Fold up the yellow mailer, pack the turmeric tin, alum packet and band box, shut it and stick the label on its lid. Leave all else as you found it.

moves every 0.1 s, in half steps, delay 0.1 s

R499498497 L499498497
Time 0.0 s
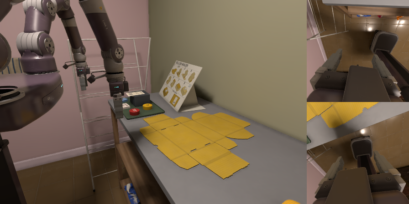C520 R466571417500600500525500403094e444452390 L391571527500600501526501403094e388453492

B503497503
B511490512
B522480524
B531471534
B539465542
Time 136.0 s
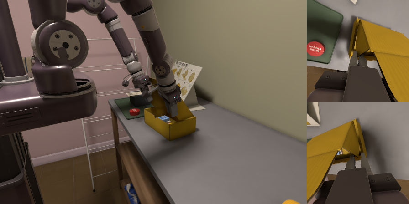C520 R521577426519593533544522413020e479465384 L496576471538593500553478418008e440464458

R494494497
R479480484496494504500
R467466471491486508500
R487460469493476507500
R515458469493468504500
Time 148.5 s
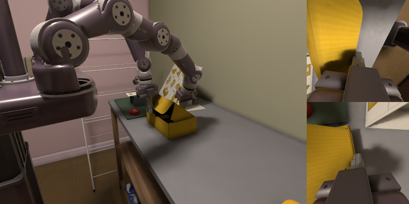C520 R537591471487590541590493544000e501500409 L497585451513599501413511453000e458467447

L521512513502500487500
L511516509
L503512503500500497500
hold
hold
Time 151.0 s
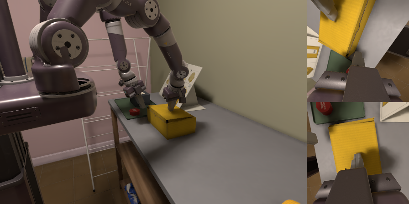C520 R521585457488590541591493540000e493482402 L483581467535593511427534441000e444460456

R496514498 L438482589510486505500
L442482590510490505510
L451482596511496500509
L465484600513502496517
L485486603513510493500
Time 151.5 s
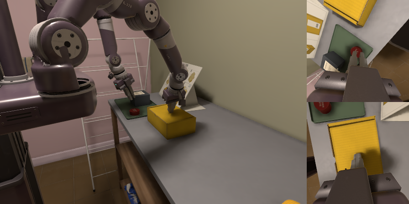C520 R521587457489590541591493540000e493483402 L469576492533592521431539439009e434457470

L499488606513518488511
L500492605516524482500
L497494602516524479500
L493494595516522476500
L486498587515522475500
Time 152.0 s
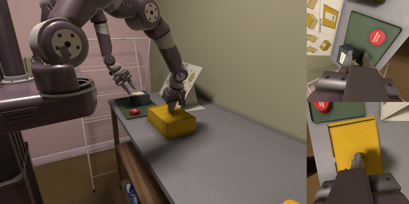C520 R521587457489590541591493540000e493483402 L468574520551582525429557458034e425462489

L473502570513522473500
L459504553513522473500
L451506538513522473500
L445508530512520472500
L439510517511520471500
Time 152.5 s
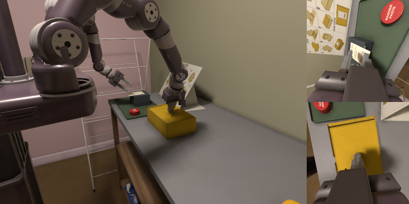C520 R521587457489590541591493540000e493483402 L458575536574564520439577480034e408475504

L436510508509520472500
L442510503508516476500
L453508497506512480500
L472504496503508489500
hold
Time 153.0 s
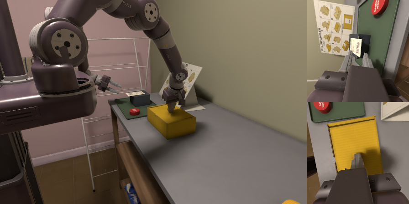C520 R521587457489591541591493540000e493483402 L443578538589544511456590494034e392488510

hold
hold
hold
hold
L510508502502498490500
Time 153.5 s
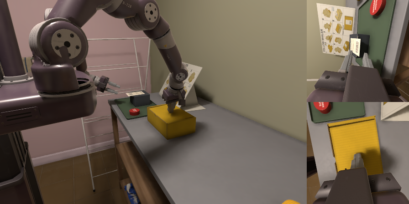C520 R521587457489590541591493540000e493483402 L442578538589544510456590495034e392488510

L518520505503498477500
L524528508505498470500
L528530509504498469500
L537524507504496472500
L542516504502496479500
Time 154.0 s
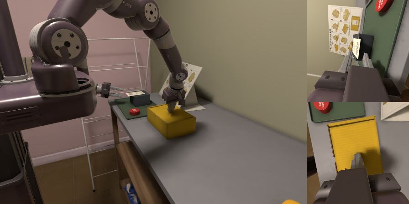C520 R521587457489591541591493540000e493483402 L450585540597520513480598497034e394508512

L545510504503498486500
L542506504503500489500
L525502501
hold
hold
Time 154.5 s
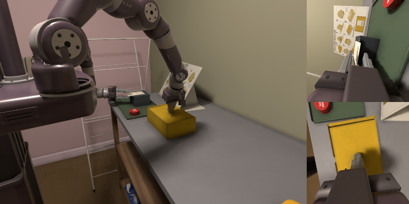C520 R521587457489590541591493540000e493483402 L458587541598512513488599498034e399515512

L501498499500498500466
L501498499
hold
hold
hold
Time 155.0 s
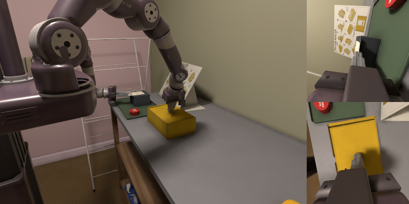C520 R521587457489590541591493540000e493483402 L458586541598511514489599498000e399515512

hold
R497480497 L487494493
R499454496496502501500 L475482485
R511446497487508495500e496474498 L468468475e476456506
R519458493478516494500 L474458467500502503500
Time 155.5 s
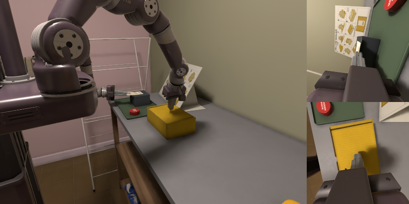C520 R522580457490592537592494538000e491477401 L454583539598512514488599498000e396510512

R526468495472520491500 L484450457500502506500
R530476494472520491500 L496448443500500506500
R531478495472520491500 L510450432500500506500
R530478494472520491500 L523458426500502506500
R524478494475518491500 L542472419500502503500
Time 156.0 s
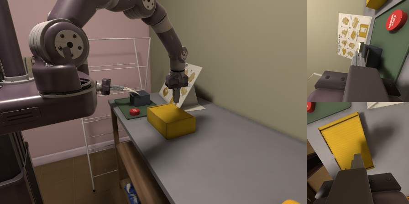C520 R530573456502599513597495522000e490474408 L454571524597518515482598497000e397492509

R518482496479514492500 L559486417500502503500
R510490496487508495500 L566496415
L569500416499500501500
L569500416500500503500
L567498414
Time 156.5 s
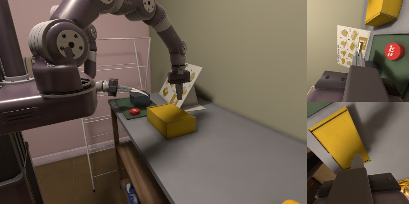C520 R532571456506600502599493516000e490475410 L472570502597521515480598497000e418490502

L564498417500500503500
R499498499 L566500418
L567500420500500503500
L569500418
L567498417501498501500
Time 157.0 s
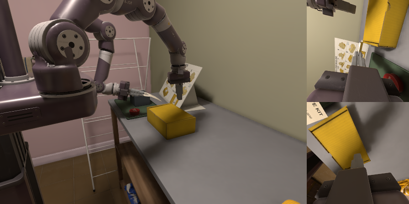C520 R532571456506600502599493516000e490475410 L491570480596523515477597496000e446490481

L567498417500498503500
L569498418
L567500420500500503500
L563506424
L553512434500500503500
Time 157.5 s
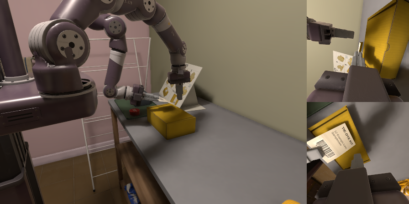C520 R532571455506600503599493516000e490475410 L510571458596525516475597496000e462488450

L531526460
L509536486
L499524499
hold
hold
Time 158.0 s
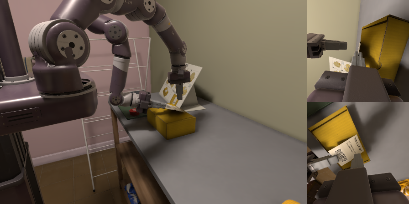C520 R532571456506600503599493516000e490475410 L514577452595526516475597496000e464494444

L499498499
hold
hold
R496520504 L497504500
R490542510 L496510498
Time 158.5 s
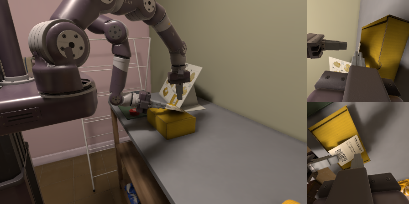C520 R532572456506600503599493516000e490476411 L514577452595526515475597496000e464494444

R488554511 L494514497
R490554510 L494514497
R494544506
R497534500
R497530497
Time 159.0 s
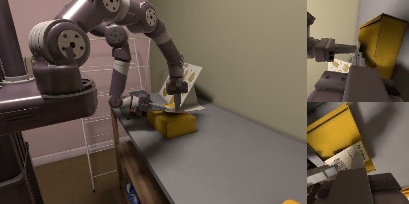C520 R531586458506600502599494516000e491486414 L514580452595526515475597496000e464497443

R497528497
R499518499
R499518499500500500500
hold
hold
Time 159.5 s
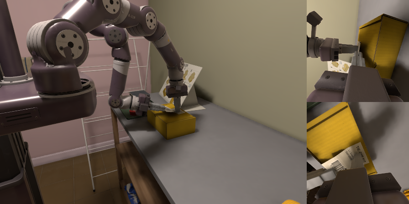C520 R530587458506600504598493516000e492487414 L513580452595526516475597495000e465497444

L500500500500500500500
hold
hold
L500498500
L500500500500500500500
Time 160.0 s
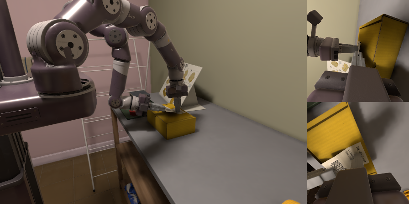C520 R531588458507600504598493516000e492487414 L514580452595525515475597493000e464497444

hold
hold
hold
L500498500503500500518
L500498500504500502500
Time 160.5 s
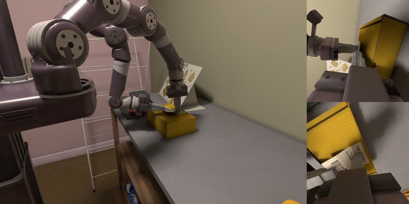C520 R531588458507600504598493516000e492487415 L514580452596525515476597493002e464498444

L499496499506500503500
L499496499504502502500
L500498497503502500500
hold
L496498498
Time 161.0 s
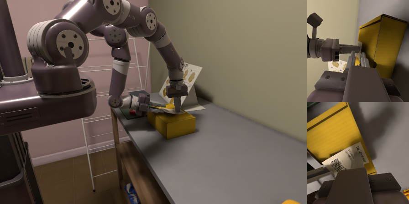C520 R531588458507600503598493516000e491487415 L513580452595526516475597496018e464497443

L475498491
L454494489500500500509
L442486511
R494510497 L444478540500500500517
R487492493 L449470568
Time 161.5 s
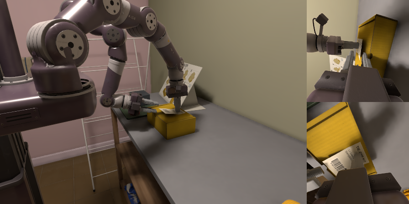C520 R531588458507600503598493516000e491487415 L502577454595526515474597496040e462495447

R476476489 L457464582499500499510
R459478483 L463466577
R448498475 L467472561
R465520481 L481484529
R487530493 L496494507
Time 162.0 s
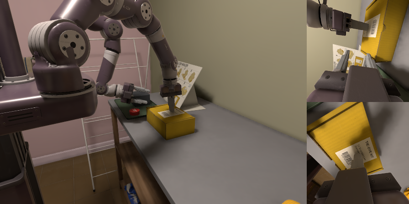C520 R521587454507600503598493516000e487481413 L493570472595526515475597496050e452489471

R500522497
R497508494
R489492491
R478476485
R462480481
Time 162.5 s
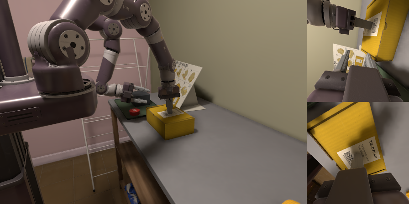C520 R519586453506600503599493516000e485478412 L493570472595526515474597496050e452489472

R451502475
R465520484
R489528494
R499520499
hold
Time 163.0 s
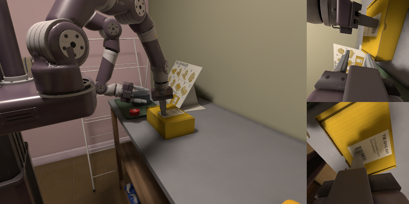C520 R513588450507600503598493516000e483477412 L493570472595526515475597496050e452489472

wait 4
L503500500
hold
hold
R499508496
R499488496
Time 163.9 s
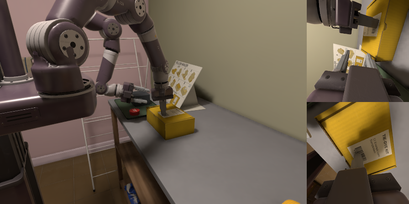C520 R513588450507600503598493516000e483477412 L493570472595526515475597496050e452489472

R500462492500500500512
R514444471
R524446441500500500524 L496496496
R533454424
R538462418500500500514
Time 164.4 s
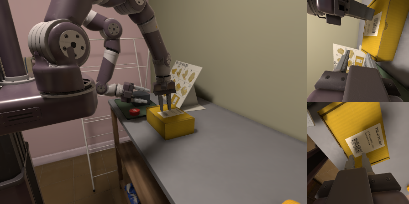C520 R516578442507600503598493516027e483466403 L493570472595526515475597496050e452489472

R539468416
R538468420499500501509
R532472432
R524478447
R514486468499500499500
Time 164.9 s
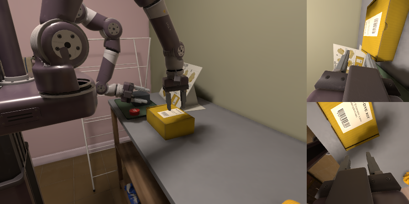C520 R526569422506600504599494516050e487458391 L493570472595526515475597496050e452489472

hold
hold
hold
hold
hold
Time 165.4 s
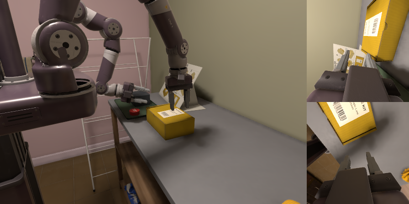C520 R527568419506600503598493516050e487458390 L493570472595526515475597496050e452489472

hold
hold
hold
hold
hold
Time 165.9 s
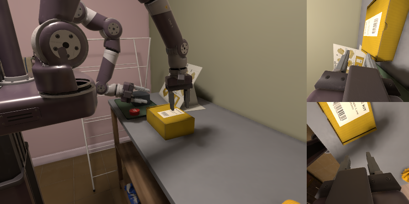C520 R527568419506600503598493516050e487458390 L493570472595526515475597496050e452489472

hold
hold
hold
hold
hold
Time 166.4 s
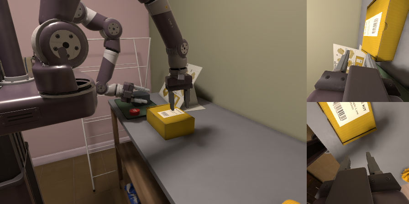C520 R527568419506600503598493516050e487458390 L493570472595526515475597496050e452489472

done
